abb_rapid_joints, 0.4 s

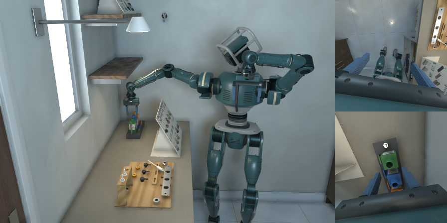R joints 64 120 -96 68 -67 69 -73, 67 -755 968, -1 0 -100, 28 -96 0, 56. L joints 134 22 -103 88 -50 97 -116, 411 68 1261, 0 0 -100, 0 -100 0, 110. Torso joints 445. Base. Camera 1829 144 1683, -89 -31 -34, -33 94 -1
T_ROB_R: MoveAbsJ [64.3,119.5,-96.2,68.2,-66.8,69.0,-72.8], vmax, fine, tool0;
T_ROB_R: g_MoveTo 56.3;
T_ROB_L: MoveAbsJ [133.7,21.9,-102.5,87.8,-50.2,96.8,-116.1], vmax, fine, tool0;
T_ROB_L: g_MoveTo 110.0;
Set_torso [444.9];
Set_base [0.0,0.0,0.0];

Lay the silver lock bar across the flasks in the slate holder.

T_ROB_R: MoveAbsJ [56.5,114.0,-80.3,78.6,-72.3,72.4,-53.5], vmax, fine, tool0;
T_ROB_L: MoveAbsJ [133.6,22.0,-102.5,87.9,-50.2,96.7,-116.1], vmax, fine, tool0;
Set_base [0.1,0.0,0.0];
